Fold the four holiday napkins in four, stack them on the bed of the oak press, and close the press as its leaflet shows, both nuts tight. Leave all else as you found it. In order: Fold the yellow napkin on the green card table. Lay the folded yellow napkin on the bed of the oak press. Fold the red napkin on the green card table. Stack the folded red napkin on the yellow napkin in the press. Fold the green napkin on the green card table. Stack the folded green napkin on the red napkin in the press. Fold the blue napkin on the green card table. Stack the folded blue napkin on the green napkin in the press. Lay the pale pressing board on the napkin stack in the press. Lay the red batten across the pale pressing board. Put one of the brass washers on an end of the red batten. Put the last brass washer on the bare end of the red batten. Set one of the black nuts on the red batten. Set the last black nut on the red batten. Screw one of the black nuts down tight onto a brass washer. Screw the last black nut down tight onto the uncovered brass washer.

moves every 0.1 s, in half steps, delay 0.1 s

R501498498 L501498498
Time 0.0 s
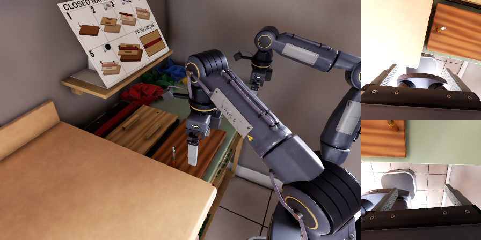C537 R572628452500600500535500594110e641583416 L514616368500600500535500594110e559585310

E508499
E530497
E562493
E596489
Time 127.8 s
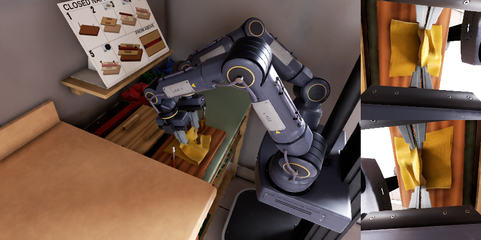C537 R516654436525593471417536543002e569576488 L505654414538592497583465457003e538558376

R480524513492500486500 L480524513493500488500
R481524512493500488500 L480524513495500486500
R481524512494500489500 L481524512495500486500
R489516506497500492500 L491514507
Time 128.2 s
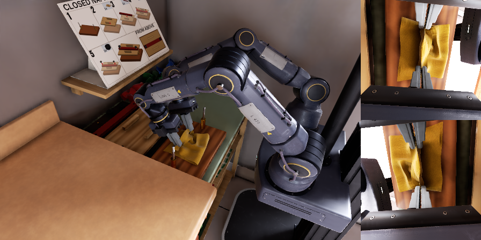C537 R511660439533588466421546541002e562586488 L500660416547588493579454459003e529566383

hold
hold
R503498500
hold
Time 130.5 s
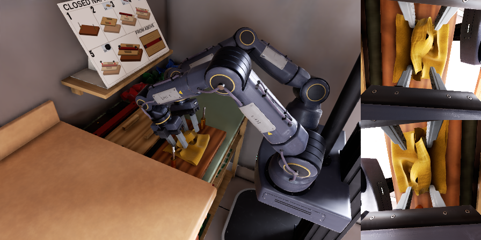C537 R514660438531589468420543542040e563585488 L502660415545589494580457458040e530565381

R498504501507500512500 L498502501505500514500
R500500503505500506480 L498502501503500508480
R500500503502500503500 L500502503502500503500
R500502500501500504490 L500502503501500502470
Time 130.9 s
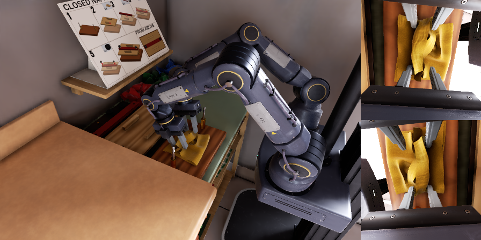C537 R513661438523593472416533544023e566581488 L502661416536593498584467456040e533562379

R500502500501500504490 L500500500501500504500
R500500503502500503493 L500500500501500504492
R500500503502500503495 L498500501502500503495
hold
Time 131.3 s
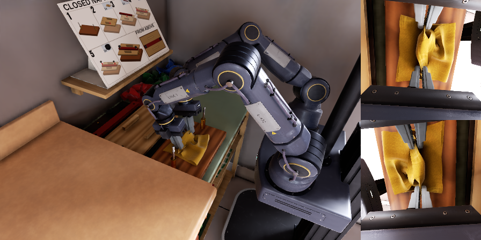C537 R513662438521594473416531544003e566580488 L501662416534594499584469456006e534561379

R501500502
hold
hold
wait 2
R503482500501500504500 L503484500502500506500
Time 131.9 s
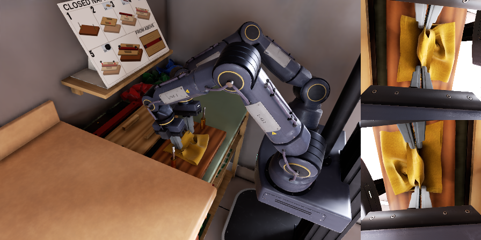C537 R512662438520594474415530544003e566580488 L501662416534594500584470456003e534561379

R506466501503500508500 L504468499505498509500
R507458499505500509500 L506458498505498509500
R507460499505500509500 L505458496503500508500
R507460499505500509500 L504460499503500508500
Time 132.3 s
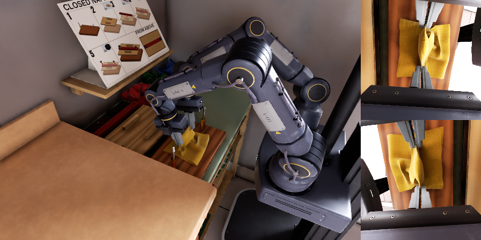C537 R513656438515596476414525545003e569576488 L501655416529596503586476456003e538558376

R507456499503500510500 L504458499504500512500
R503440500507500515500 L504442499508500517500
R500422503510500520500 L500422500510500520500
R500410500511500524500 L500412500511500524500
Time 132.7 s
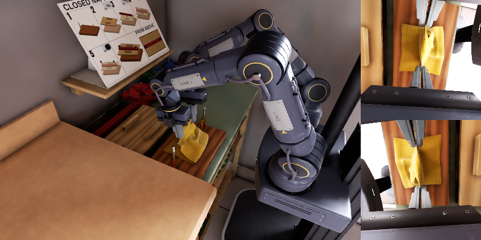C537 R513645438506598480412514546003e575569487 L501645415519598507588486455002e545553371

R500412503512500526500 L500412503511500524500
R500414503511500524500e544464494 L500414503511500524500
R495414504513500523500 L497414502511500524500
R486422508510500520500 L488420507509500521500
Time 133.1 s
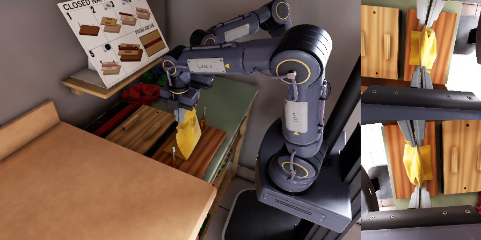C537 R513626439488599489411495546003e586559485 L501626416502599515589506455002e558547362

R478428514509500518500 L477428516508500517500
R472436519508500517500 L472436519508500514500
R472436519507500515500 L472436519507500515500
R473432518507500515500 L471432518508500517500
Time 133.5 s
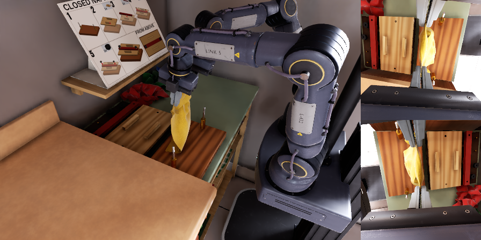C537 R508612442475597495413480545003e590555483 L496612419489597522587519455002e564546358

R472432519508500517500 L473434518508502517500
R471432518508500517500 L473434518508502517500
R476440521508500514500 L476438521507500515500
R497460538506500511500 L495458539506498511500
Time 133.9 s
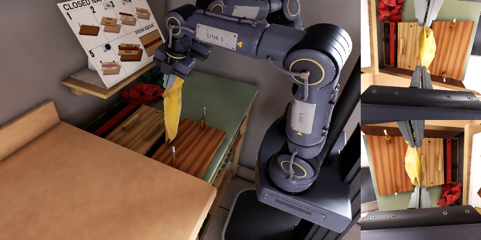C537 R501598445465594500416468544003e591554481 L490598422478594527584532456002e564546358

R517482558 L517482558
R531496570502500503500 L531496570
R533498568 L533498568501500502500
R531498567501500502500 L531498567502500503500
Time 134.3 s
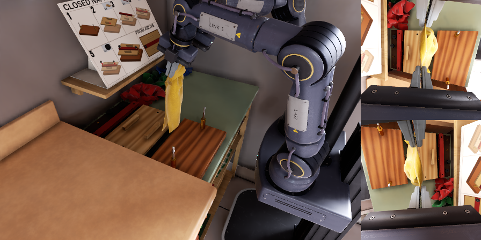C537 R504594457461592503417464543003e597552485 L492594434475593528583535457002e563546362

R530496565501498502500 L530498565
R531496567 L531496567502498503500
R531496567501500502500 L531496567
R531498567501500502500 L531498567
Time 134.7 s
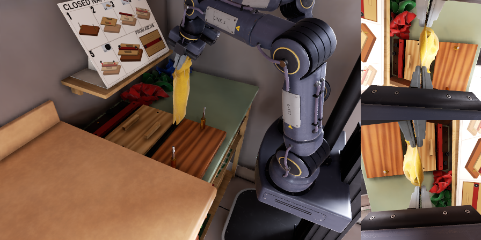C537 R510594471460592503417463542003e607549492 L499594448473592529583538459002e561546367

R530498568502500503500 L531498567501500502500
R530496568 L531496567502500503500e499500544
R530496565501498502500 L529496564
R523500566502498503500 L525500564502500503500
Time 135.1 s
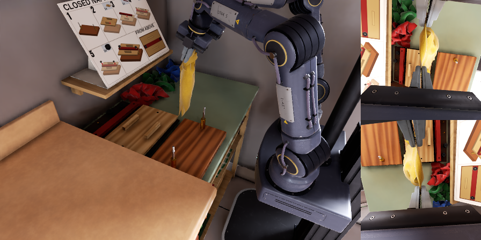C537 R516593486459591504418461541003e617548496 L505593463472591530583539459002e560546376

R515504562502500503500 L516506563502500506500
R512506561504502505500 L511506563502500506500
R512506561502500506500 L511506563504500505500
R512506561502500506500 L511506560504500505500
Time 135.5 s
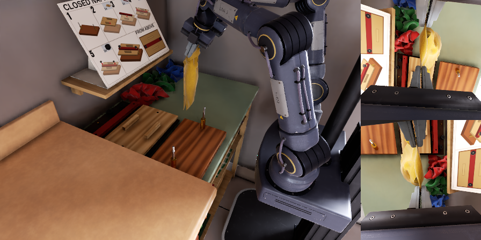C537 R519595499456590505419458540003e623548498 L508595476469590531581542460002e559547386

R512506564504500505500 L512506561504500505500
R511504560504500505500 L511504560504500505500
R511504560504500505500 L511506560502500506500
R512506561502500506500 L511506560502500506500
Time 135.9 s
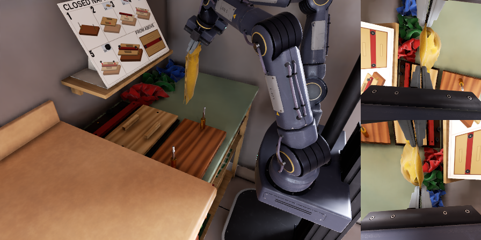C537 R522596513453588507420454539003e627548500 L510596490466588533580545461002e558549396

R511506560502500506500 L511506560504500505500
R501508550 L501506550504500505500
R489508539502502503500 L489510539504500505500
R483510533504502505500 L482510532504500505500
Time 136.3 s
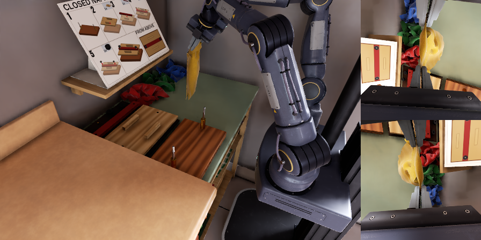C537 R522598525450586507422451539003e628549501 L511598502463586534578549462002e558553407

R482510532504500505500 L482510532504500505500
R483510533504500505500 L482510532502500506500
R485510529 L483510531
R491504517501500504500 L491504517
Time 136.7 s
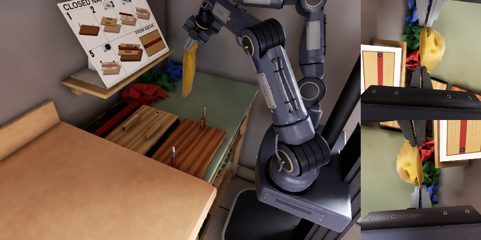C537 R519601532448585509423448538003e625551504 L507601509460585535577552462002e557557414

L498500504501500502500
hold
hold
hold
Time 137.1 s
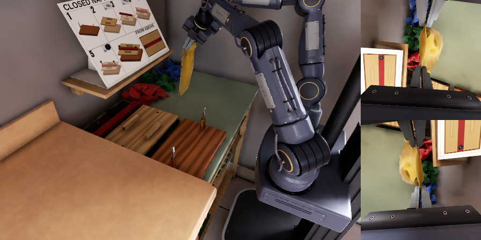C537 R518601534446584509424447538003e624551505 L506601511460584536576553462002e556559416

hold
R501498494 L501498494
L499498493
hold
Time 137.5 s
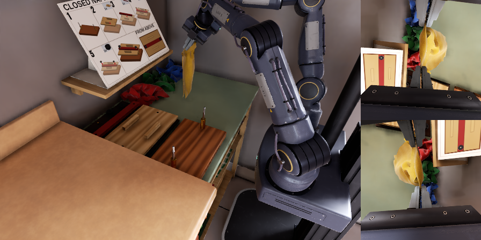C537 R518601534446584509424447538003e624551505 L506601511460584536576553462002e556559416

hold
hold
hold
hold
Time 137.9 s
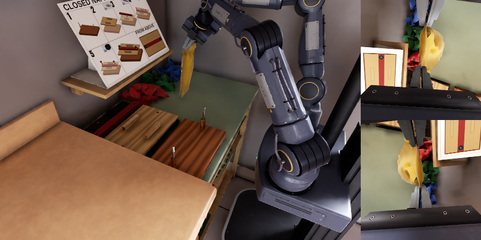C537 R518601534446584509424447538003e624551505 L506601510460584536576553462002e556559416

hold
hold
hold
hold
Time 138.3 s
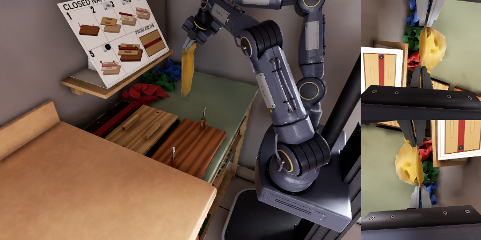C537 R518601534446584509424447538003e624551505 L506601510460584536576553462002e556559416

hold
hold
hold
hold
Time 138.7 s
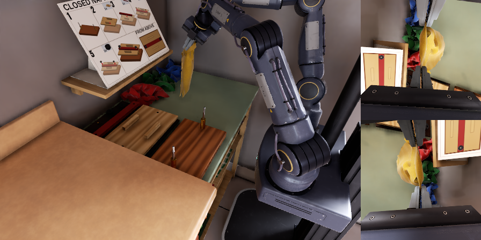C537 R518601534446584509424447538003e624551505 L506601510460584536576553462002e556559416

hold
hold
hold
hold
R499520496499500496500 L500522497499500496500
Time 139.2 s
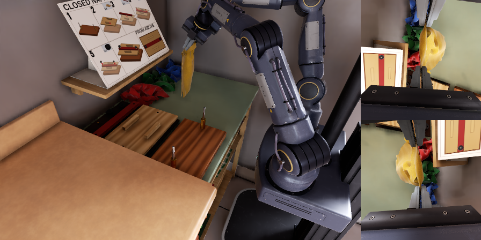C537 R518601534446584509424447538003e624551505 L506601510460584536576553462002e556559416

R501542494498500491500 L504544495498500491500
R519550485496498488500 L520550487497500490500
R543538477495500491500 L543538477495500491500
R556530472495500491500 L558530470495500491500
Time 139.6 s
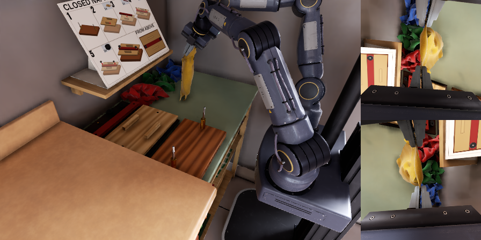C537 R518608533451587508421452538003e623552506 L507608510464587534579548462002e555559415

R558532470495500491500 L558532470495500491500
R554534471496500488500 L554536471497500490500
R552534472494500489500 L552536472495500491500
R548540473494500489500 L548540473494500489500
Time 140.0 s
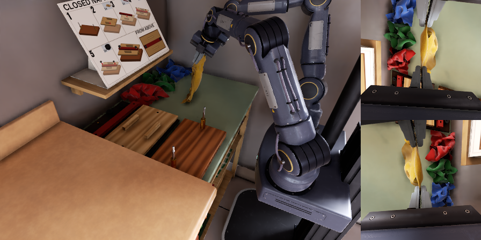C537 R530615527457590505418459540003e630549503 L519616504470590532582542460002e558555410

R546548477494500489500 L544546476494500489500
R541550478497500490500 L541550478496500488500
R541550478496500488500 L541550478496500488500
R543550477494500489500 L543550477494500489500
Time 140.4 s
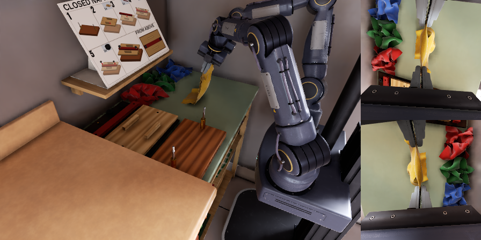C537 R540625523464593502415466542003e633548501 L528625500477593529585534459002e558554408

R543550477494500489500 L543552477494500489500
R543550477494500489500 L543552477494502489500
R541550478494500489500 L540550477494500489500
R541550478494500489500 L541550478495500491500
